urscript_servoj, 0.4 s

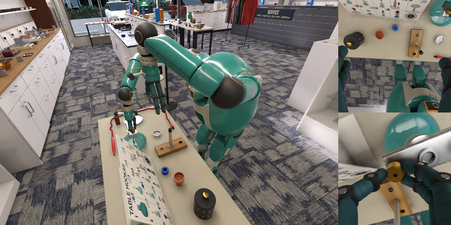R joints 115 34 -110 74 115 -64 163, 547 -56 195, 1 0 -100, -32 -95 0, 18, tips 0 -19 145, 12 16 146, -12 16 146. L joints 113 59 -57 88 -71 116 -29, 463 170 493, -1 0 -100, 0 -100 0, 126, tips 0 75 145, 12 -74 147, -12 -74 147. Torso joints 463. Base. Camera 614 698 818, -30 -76 -58, -92 40 -4
servoj([2.0014, 0.5929, -1.9113, 1.2896, 2.0070, -1.1190, 2.8523]) # right
rq_move(219) # right
set_thumb([0.000, -0.019, 0.145]) # right
set_index([0.012, 0.016, 0.146]) # right
set_middle([-0.012, 0.016, 0.146]) # right
servoj([1.9700, 1.0271, -0.9934, 1.5277, -1.2446, 2.0181, -0.5085]) # left
rq_move(0) # left
set_thumb([0.000, 0.075, 0.145]) # left
set_index([0.012, -0.074, 0.147]) # left
set_middle([-0.012, -0.074, 0.147]) # left
set_torso([0.463])
set_base([0.000, 0.000, 0.0000])

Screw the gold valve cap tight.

servoj([2.0051, 0.5917, -1.9107, 1.2910, 2.0093, -1.1212, 2.8635]) # right
rq_move(221) # right
set_thumb([0.000, -0.020, 0.145]) # right
set_index([0.012, 0.017, 0.146]) # right
servoj([1.9691, 1.0283, -0.9932, 1.5297, -1.2439, 2.0175, -0.5077]) # left
set_base([0.000, 0.000, 0.0003])
